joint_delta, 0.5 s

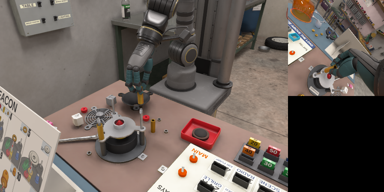R joints 19 0 38 99 -17 46 27, 494 128 203, 0 0 -100, 100 0 0, 7, tips 12 29 104, 20 47 105, 5 49 105. Torso joints 487. Base. Camera 852 441 470, -65 -55 -52, -64 77 -2

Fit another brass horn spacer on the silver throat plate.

R492511505516464488530493t500509497i499495498m500495498 B500500500
